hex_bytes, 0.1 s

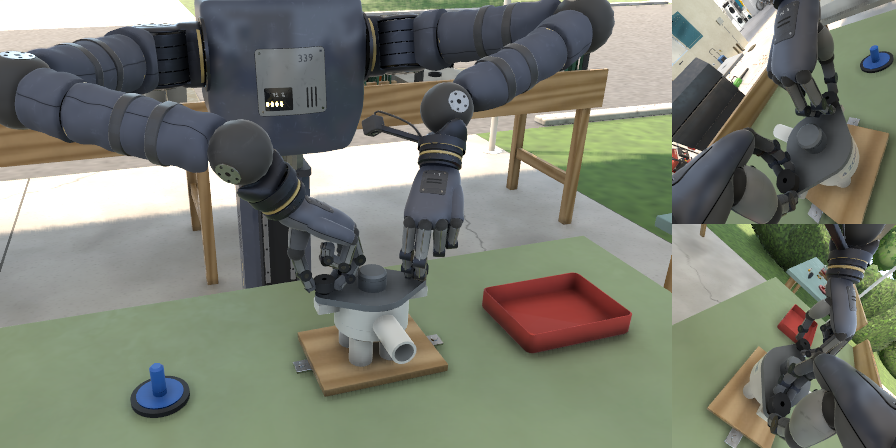R -16 422 735, 0 100 0, 93 0 37, 21, tips 16 29 124, 24 65 125, 6 64 124, -10 42 57, -22 42 51. L 114 422 778, 0 100 0, 25 0 97, 21, tips 13 -29 124, 24 -63 125, 7 -65 125, -10 -42 56, -22 -42 51. Base. Camera 558, 0 42 91, 100 0 0

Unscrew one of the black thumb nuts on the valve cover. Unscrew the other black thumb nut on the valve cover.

8008008007FB80058EEED800800800800800800800800800800800800800800800800800800808807597F12800800800800800800800800800800800800800800800800800800
